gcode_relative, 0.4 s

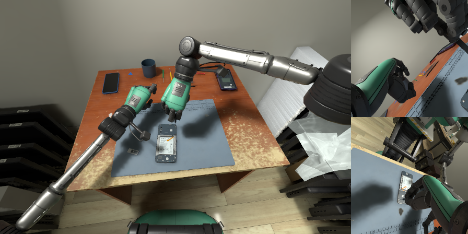R 464 -6 844, 10 8 -99, -93 36 -6, 0, tips 13 38 125, 21 48 122, 4 54 123, -9 33 67, -19 34 62. L 582 94 824, 73 -26 -63, -52 38 -76, 10, tips 17 -29 107, 18 -65 108, 6 -43 74, -10 -40 66, -21 -40 60. Base. Head 0 44. Camera 149 0 1257, 60 0 -80, 0 -100 0

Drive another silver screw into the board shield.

T1 G91 G1 X0.0 Y0.0 Z0.0 A0.0 B0.0 C0.0 S0.4
T2 G91 G1 X0.0 Y0.0 Z0.0 A0.0 B0.0 C0.0 S10.3
